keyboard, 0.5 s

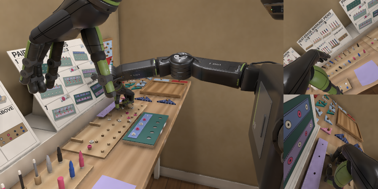R -93 428 973, 0 100 0, 51 0 86, 8, tips 18 30 107, 18 63 108, 6 43 74, -10 40 66, -21 39 59. L -105 108 334, 0 100 0, 94 0 -33, 96, tips 15 12 123, 21 -106 124, 4 -106 125, -13 -107 122, -28 -104 102. Base. Camera 435, 0 34 94, 100 0 0

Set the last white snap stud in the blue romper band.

R> f3
